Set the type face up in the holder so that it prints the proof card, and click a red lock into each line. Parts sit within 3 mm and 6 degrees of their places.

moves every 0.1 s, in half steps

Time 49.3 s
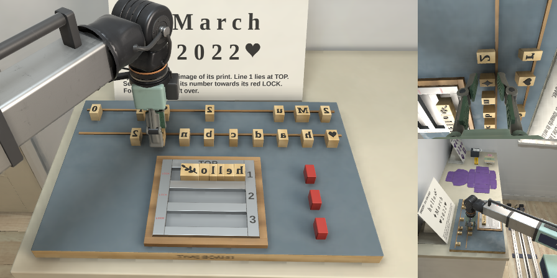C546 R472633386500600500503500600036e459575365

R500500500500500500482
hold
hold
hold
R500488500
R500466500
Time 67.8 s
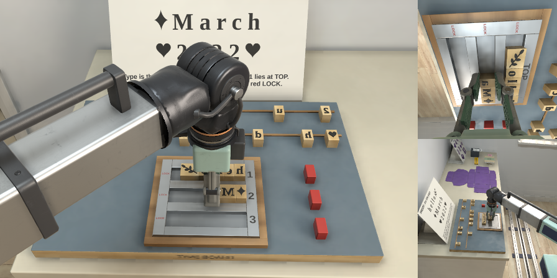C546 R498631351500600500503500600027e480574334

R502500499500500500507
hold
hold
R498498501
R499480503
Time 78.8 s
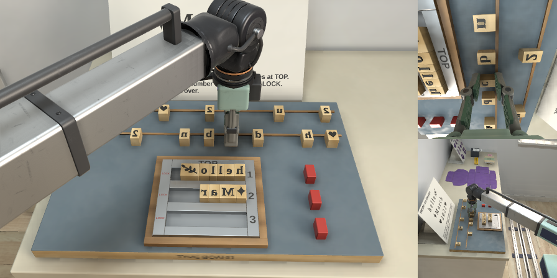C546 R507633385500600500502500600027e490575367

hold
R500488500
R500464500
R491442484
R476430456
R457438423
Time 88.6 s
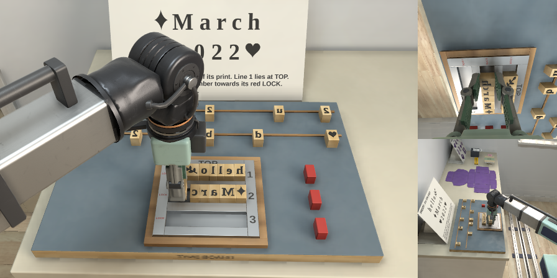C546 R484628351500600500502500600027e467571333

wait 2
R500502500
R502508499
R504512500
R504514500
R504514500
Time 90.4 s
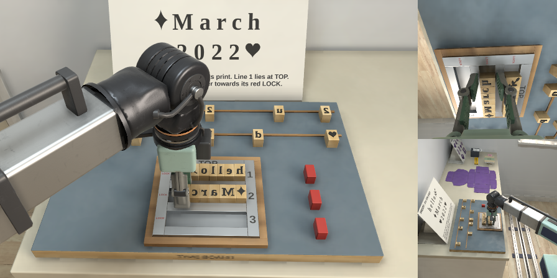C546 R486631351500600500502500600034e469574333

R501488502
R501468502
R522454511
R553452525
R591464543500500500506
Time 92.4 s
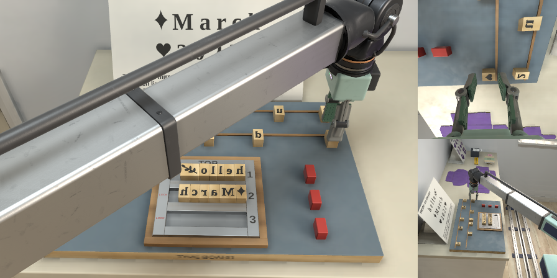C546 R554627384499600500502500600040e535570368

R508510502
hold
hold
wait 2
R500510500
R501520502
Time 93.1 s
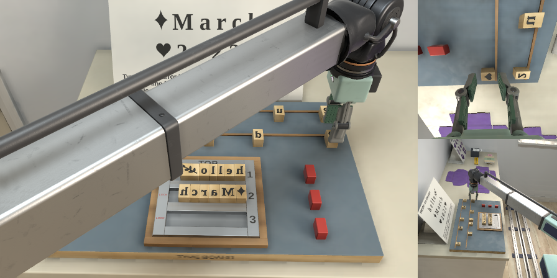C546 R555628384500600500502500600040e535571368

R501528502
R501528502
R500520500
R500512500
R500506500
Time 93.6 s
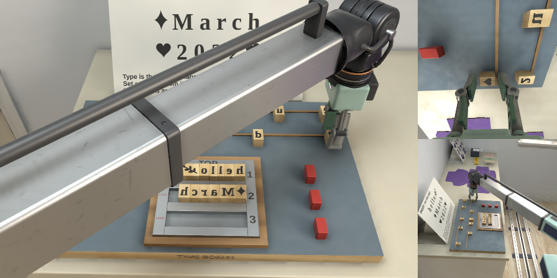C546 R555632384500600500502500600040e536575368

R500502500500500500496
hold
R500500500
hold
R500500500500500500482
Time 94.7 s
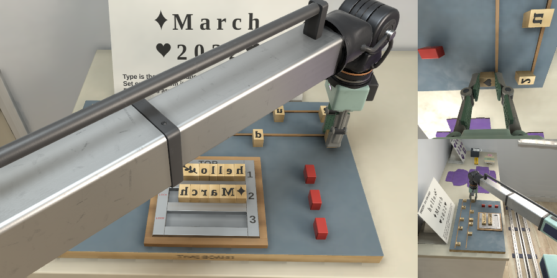C546 R555632384500600500502500600027e536575368

R473434476
R447432450
R418450422
R399470405
R390488397
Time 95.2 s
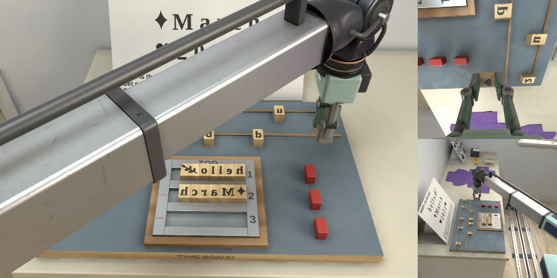C546 R545621375500600500502500600027e526565359

R386496394
R385498393
R382500392
R382500392
R385502393
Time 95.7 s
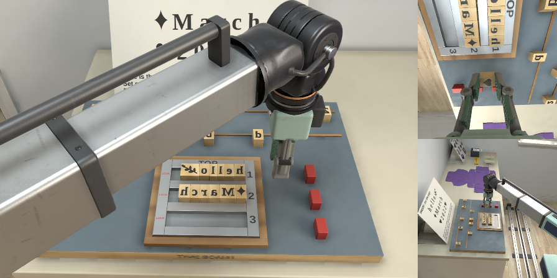C546 R523621355500600500502500600027e503565339

R394512401
R411526415
R440538442
R468544467
R488534486
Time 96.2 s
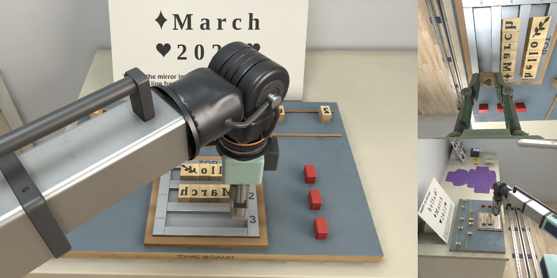C546 R507625340500600500502500600027e488569324

hold
hold
hold
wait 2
R500502500
R503508501
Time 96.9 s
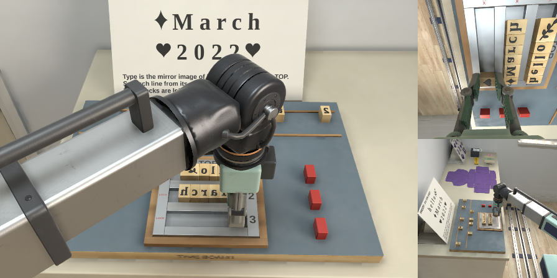C546 R507628339500600500502500600027e488571323

R504512500
R504514500
R504514500
R504514500
R506510499
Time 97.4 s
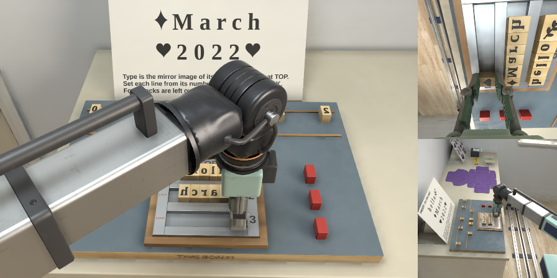C546 R508630339500600500502500600027e488573324

R506508499
R506504499
R504502500
hold
hold
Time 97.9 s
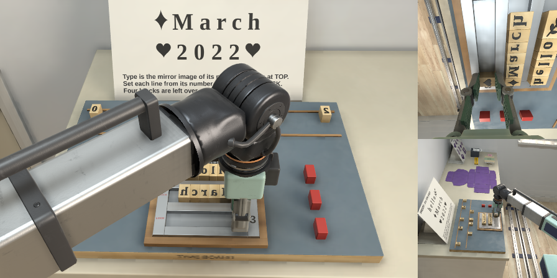C546 R509631339500600500502500600027e489574324

hold
R500502500500500500510
R500502500500500500507
hold
hold
R500496500
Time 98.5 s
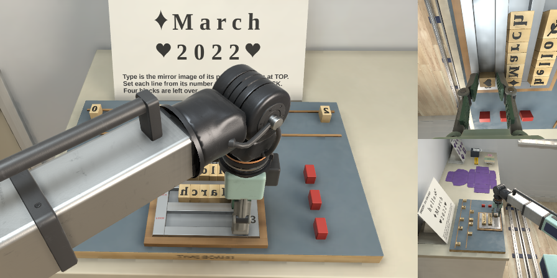C546 R509631339500600500502500600034e489574323

R501478502
R507458508
R526450534
R548454565500500500506
R569470594
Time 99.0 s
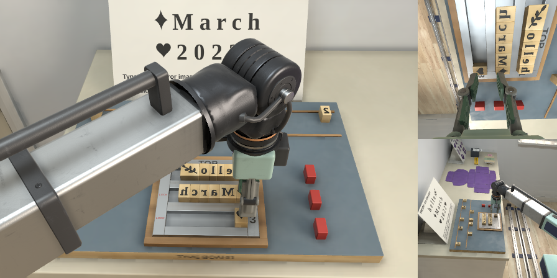C546 R513624344500600500502500600038e492569327

R580484611
R584494618
R588500620
R588500620
R588500620
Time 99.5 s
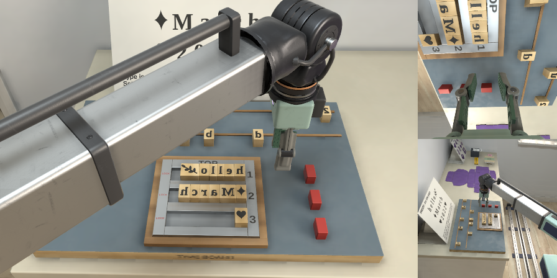C546 R529623366499600500502500600040e508567348

R586500621
R586500621
R588500620
R587502619
R580508611
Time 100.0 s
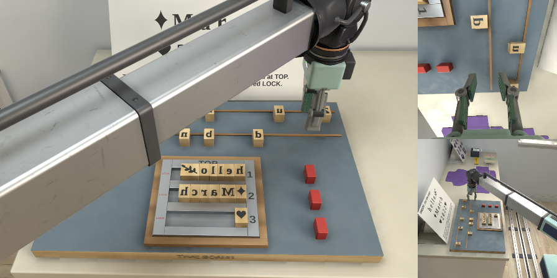C546 R545623389499600500502500600040e525567371

R572514600
R553522574
R536526548
R518522524
R509514511
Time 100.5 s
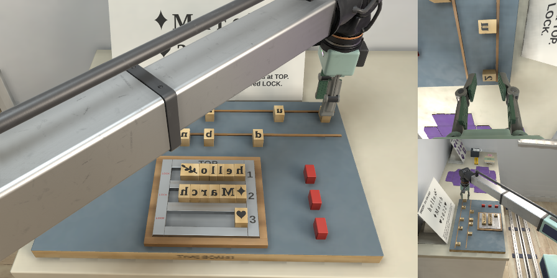C546 R554627401499600500502500600040e536570384

hold
hold
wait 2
R503512501
R504522500
R505528502
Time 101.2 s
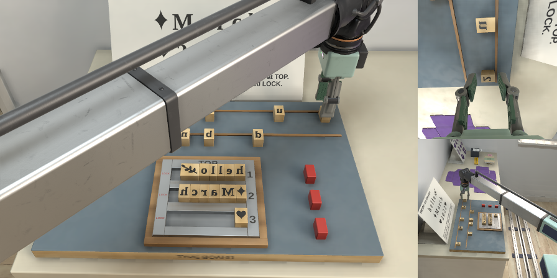C546 R554629402500600500502500600040e536572385

R505526502
R503520501
hold
R500506500
hold
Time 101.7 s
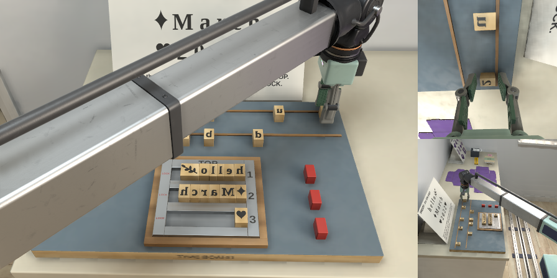C546 R555632402500600500502500600040e537575385

R500502500500500500496
hold
hold
hold
R500500500500500500482
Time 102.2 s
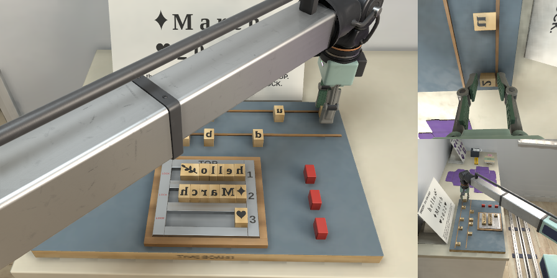C546 R555633402500600500502500600033e537575385

hold
hold
hold
R500488500
R500466500
R489444488
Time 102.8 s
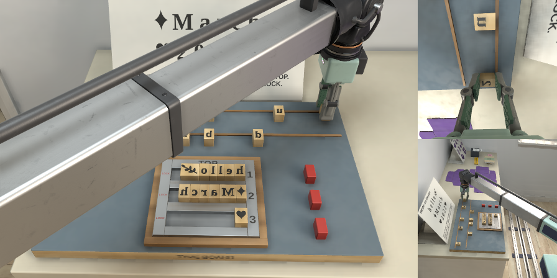C546 R555630402500600500502500600027e537574385

R470430466
R445436439
R427456415
R414476399
R407492392
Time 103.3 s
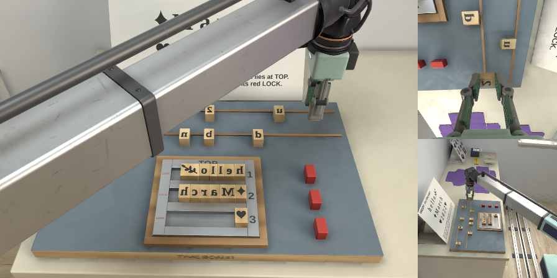C546 R544621389500600500502500600027e527565374

R403498389
R402500387
R402500387
R402500387
R402500387
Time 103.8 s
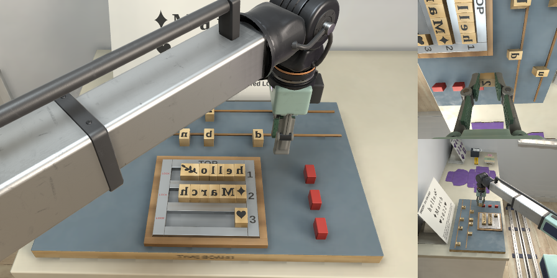C546 R525621367500600500502500600027e508565353

R402500387
R402500387
R403500389
R409508395
R422522406
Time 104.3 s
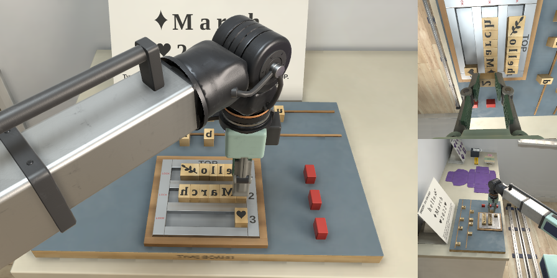C546 R507621346500600500502500600027e490565332

R442534429
R468542456
R487538480
hold
hold
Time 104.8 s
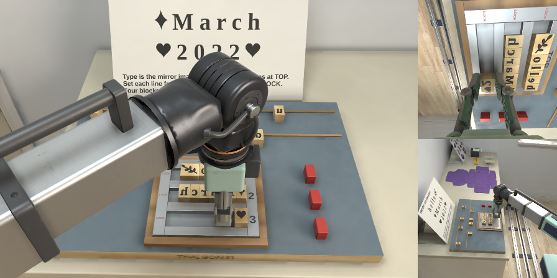C546 R502628339500600500502500600027e483571323

hold
R500502500
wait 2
R502502499
R502508499
R504512500
R504514500
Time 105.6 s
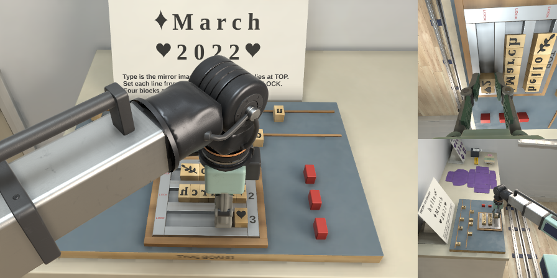C546 R502629339500600500502500600027e483572323

R504514500
R504514500
R506510499
R507508501
hold
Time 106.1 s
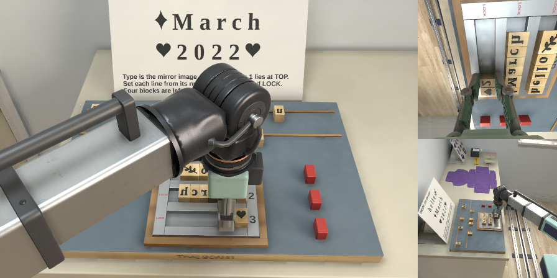C546 R503631339500600500502500600027e484574323

hold
R502500499
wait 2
R500500500500500500510
R500500500499500498507
hold
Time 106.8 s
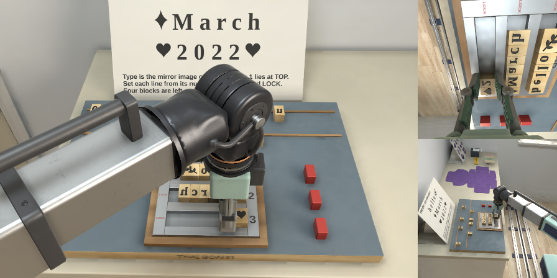C546 R504631339500600500502500600030e484574323

hold
R498488501500500500500
R499466503
R481450520
R453450547
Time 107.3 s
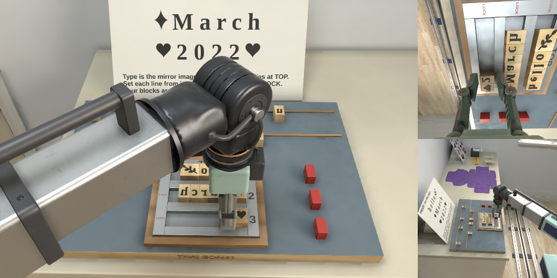C546 R503628340500600500502500600034e484571324

R424464577500500500506
R404480595
R396490604
R390498607
R390500610
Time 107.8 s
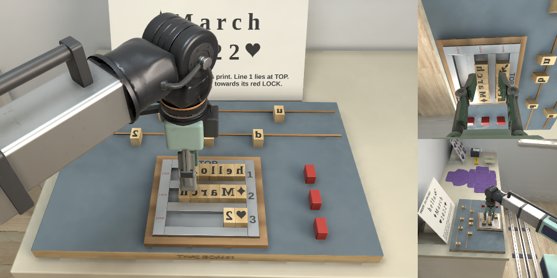C546 R487623356500600500502500600040e469567338

R390500610
R390500610
R390500610
R390500610
R390500610
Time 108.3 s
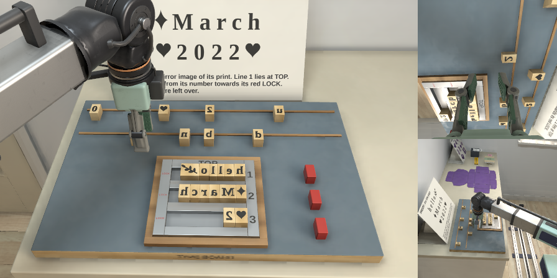C546 R466623377501600499502500600040e452567356

R391500609
R390500607
R394504605
R401510597
R417518581
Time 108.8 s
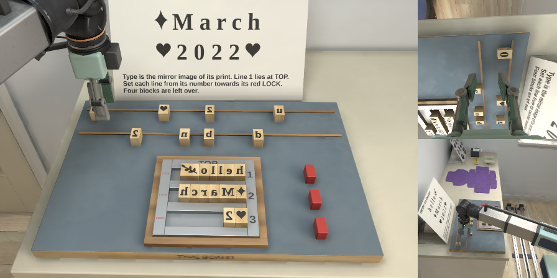C546 R445623397500600500502500600040e435567375

R441526558
R465526536
hold
R494510506
hold
